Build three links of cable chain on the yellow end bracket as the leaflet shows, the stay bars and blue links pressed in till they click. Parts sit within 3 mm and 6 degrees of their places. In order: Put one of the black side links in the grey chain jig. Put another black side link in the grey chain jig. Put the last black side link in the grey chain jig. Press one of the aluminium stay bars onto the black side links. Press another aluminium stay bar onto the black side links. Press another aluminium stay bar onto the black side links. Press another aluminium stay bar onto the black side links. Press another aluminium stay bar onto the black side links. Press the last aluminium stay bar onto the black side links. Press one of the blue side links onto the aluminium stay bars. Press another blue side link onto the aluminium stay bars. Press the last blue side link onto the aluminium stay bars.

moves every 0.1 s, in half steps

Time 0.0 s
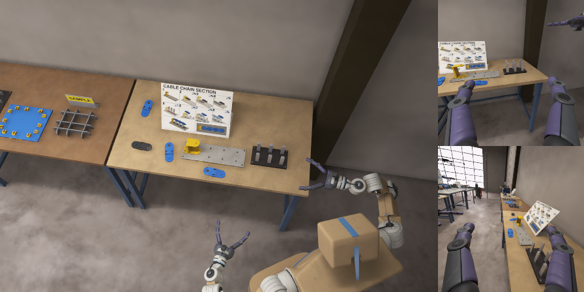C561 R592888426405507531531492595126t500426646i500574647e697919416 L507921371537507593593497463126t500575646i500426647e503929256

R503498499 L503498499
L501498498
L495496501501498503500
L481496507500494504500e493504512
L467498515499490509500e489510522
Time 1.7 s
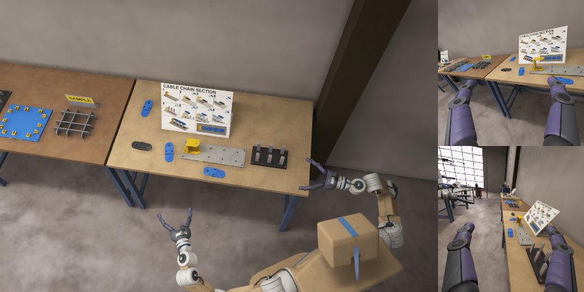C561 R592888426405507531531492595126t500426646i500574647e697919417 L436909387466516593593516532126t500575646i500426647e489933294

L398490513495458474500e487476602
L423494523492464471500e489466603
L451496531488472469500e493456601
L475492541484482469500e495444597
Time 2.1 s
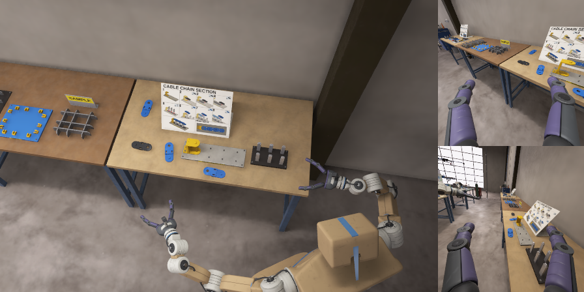C561 R592888426405507531531492595126t500426646i500574647e697919417 L417909392450530581585500553126t500575646i500426647e487926315

L497484547482490472500e497432590
L517478545480498476500e499428574
L531468545477502479500e502422569
R504498498 L541462541477506484500e506422560
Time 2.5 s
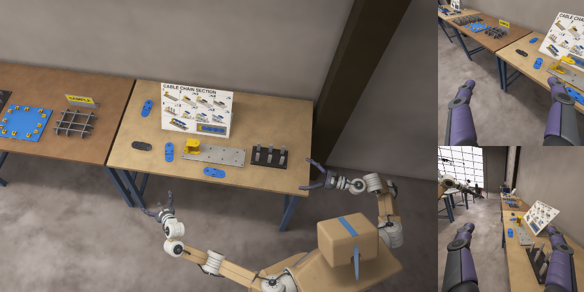C561 R592888426405507531531492595126t500426646i500574647e697919417 L419906402455551574583493555126t500575646i500426647e486910332

L548456536478510487500e509424547
L549454527479512492500
L547454519481512496500
L542456511483510497500
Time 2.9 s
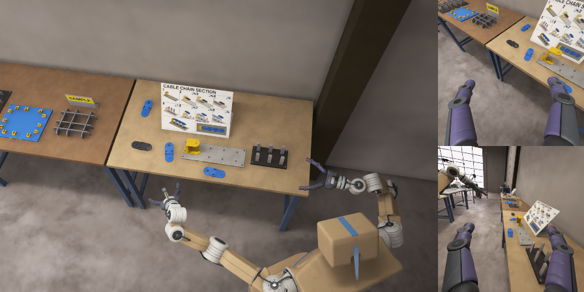C561 R592888426405507531531492595126t500426646i500574647e697919416 L429897409465564568587496549126t500575646i500426647e488895341

L538462507485510498500
L531468503488508500500
L523476500493506500500
L514484499
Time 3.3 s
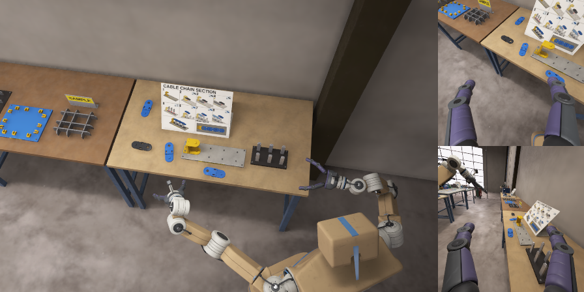C561 R592888426405507531531492595126t500426646i500574647e697919416 L435891410469570564590499544126t500575646i500426647e490886343

L508492498497502501500
hold
hold
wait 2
L505496496
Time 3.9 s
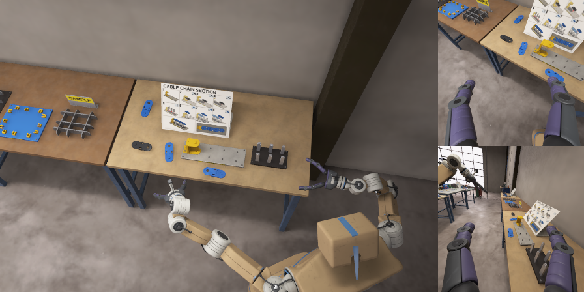C561 R592888426405507531531492595126t500426646i500574647e697919416 L436890410469571563590500543126t500575646i500426647e490885344

L506494494
hold
L506496494
hold
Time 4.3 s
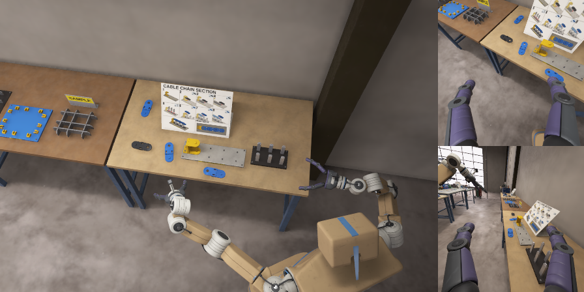C561 R592888426405507531531492595126t500426646i500574647e697919416 L436890410469571564590500543126t500575646i500426647e490885344

hold
hold
B500502498
B500506495
B500511492
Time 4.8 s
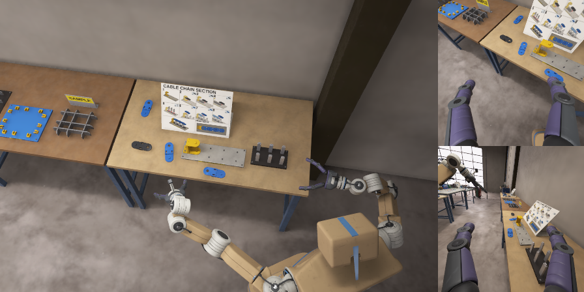C561 R592888426405507532531492595126t500426646i500574647e696919415 L436890411470571564590500543126t500575646i500426647e489885344

B500515488
B500519484
B500523481
L502498497 B500527477
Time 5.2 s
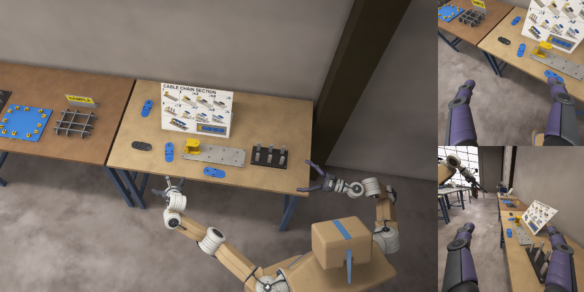C561 R590888424407507536536492593126t500426646i500574647e693919408 L433890416473571565592500538126t500575646i500426647e483885347

B500531474
B500536471
B501540467
B501543465
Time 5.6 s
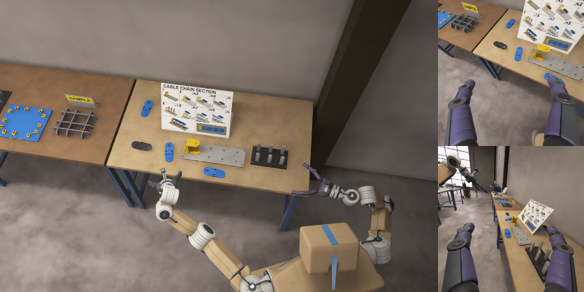C561 R585888419411507544544492590126t500426646i500574647e687919395 L428890425479571567595500530126t500575646i500426647e472885352

B501547462
B501551458
B501553456
B501555454
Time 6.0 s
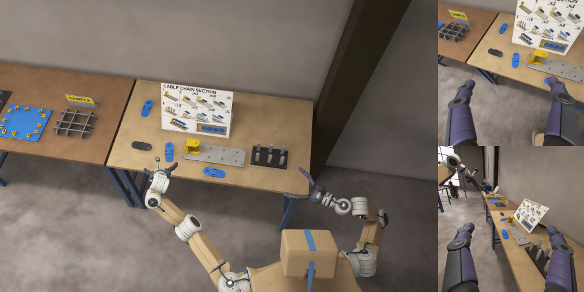C561 R577888415417507555554492584126t500426646i500574647e675919378 L422890440487571569598500518126t500575646i500426647e457885362

B502559451
B502563449
B502564448
B502568444
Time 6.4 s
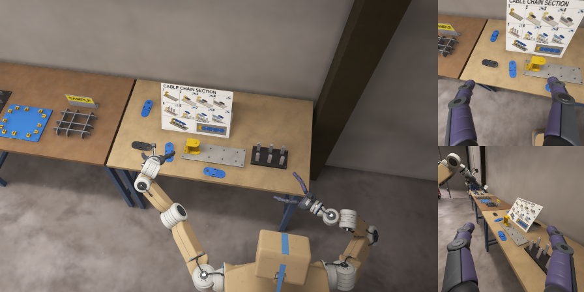C561 R567888410426507567566492574126t500426646i500574647e658919359 L417890458498571570600500503126t500575646i500426647e440885376

B502570443
B502571442
B503571441
B503572440
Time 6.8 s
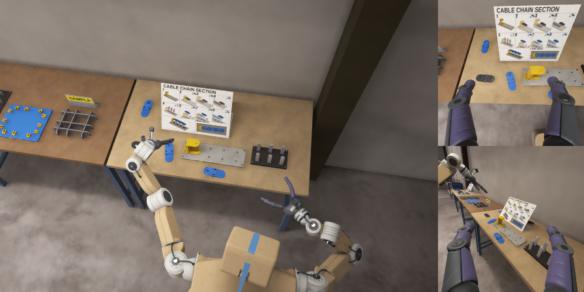C561 R556888407437507577577492563126t500426646i500574647e635919340 L415890477509571570599500488126t500575646i500426647e424885395

B503575439
B503576438
B503575438
B503576438
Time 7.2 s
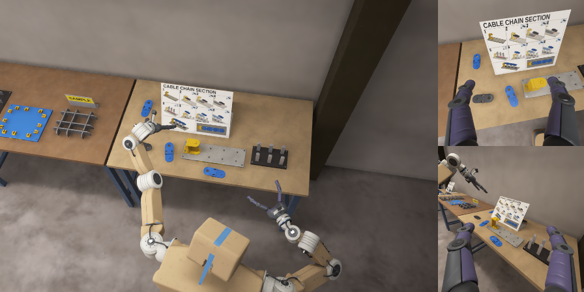C561 R541888405455507589589492546126t500426646i500574647e608919325 L418890504523571567594500467126t500575646i500426647e410885419

B503575438
B503574439
B503575438
B503575439
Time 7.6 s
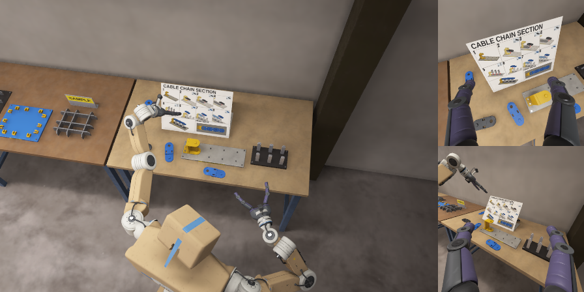C561 R527888407472507596596492528126t500426646i500574647e578919315 L425890526535571561587500450126t500575646i500426647e401885444

B503574440
B503573440
B502570442
B502567444
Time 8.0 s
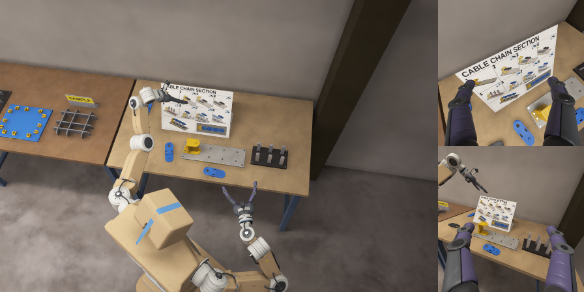C561 R514888411490507599599492511126t500426646i500574647e548919311 L435891547545571554577500436126t500575646i500426647e397885469

B502567445
B502565447
B502562450
B502559452
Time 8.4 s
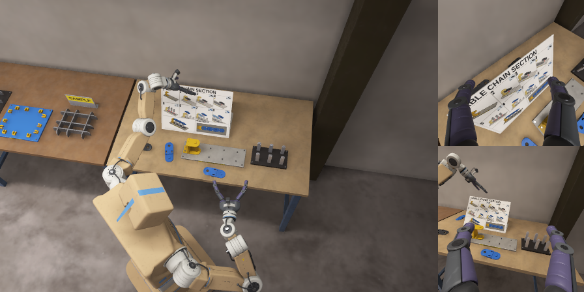C561 R503888416506507600600492495126t500426646i500574647e521919312 L447890563553571546565500424126t500575646i500426647e397885493

B502556454
B501552457
B501549459
B501546462
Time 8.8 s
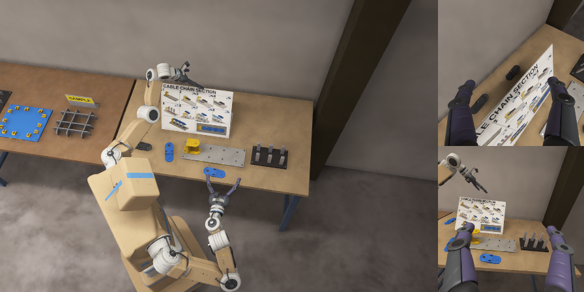C561 R495888421519507598598492482126t500426646i500574647e499919316 L459890574559571538554500416126t500575646i500426647e401885512

B501543465
B501539468
B500534472
B500531474
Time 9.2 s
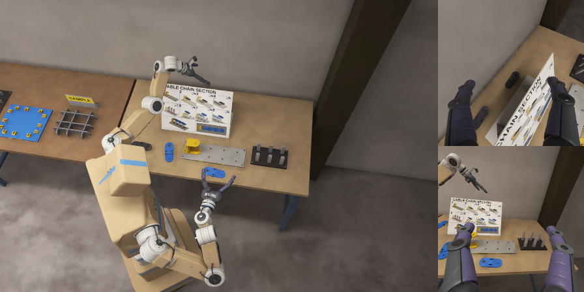C561 R490888426529507596596492472126t500426646i500574647e483919321 L469890582562571532546500411126t500575646i500426647e405885526

B500527478
B500523481
B500518485
B500514488
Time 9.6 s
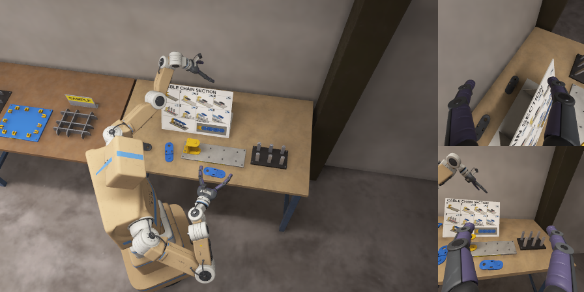C561 R487888429534507594594492467126t500426646i500574647e474919325 L475890586564571529541500409126t500575646i500426647e408885533

B500510492
B500506496
hold
hold
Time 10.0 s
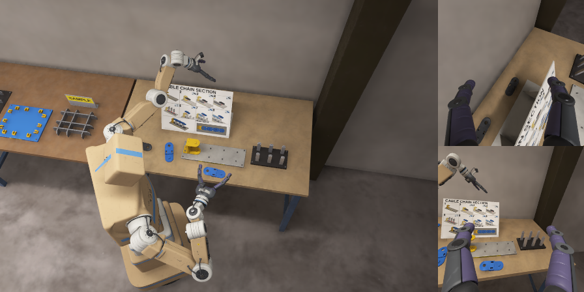C561 R486888430536507593593492465126t500426646i500574647e472919326 L477890587565571528539500408126t500575646i500426647e409885536

hold
hold
hold
L482502503t500489500i500511500
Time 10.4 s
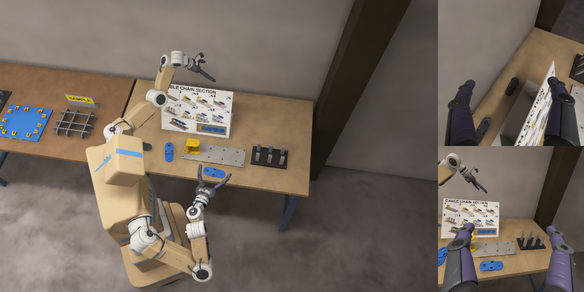C561 R486888430536507593593492465126t500426646i500574647e472919326 L477890587565571528539500408126t500575646i500426647e409885536

L467508513t500488500i500512500
L452516522t500489500i500511500e500524500
L437526530t500493499i500510499e504534498
L433542537t500494500i500511500e496542502
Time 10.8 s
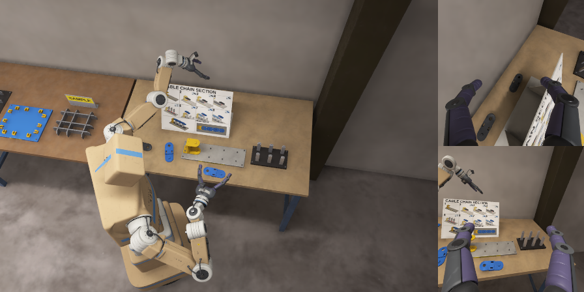C561 R486888430536507593593492465126t500426646i500574647e472919326 L470893591565571528539500408107t500562646i500439647e409889536

L434554544500498500500t500494500i500511500e484546511
L437566550t500494500i500505500e469548521
L443572552500498500500t500493500i500505500
L447576550t500493500i500504500
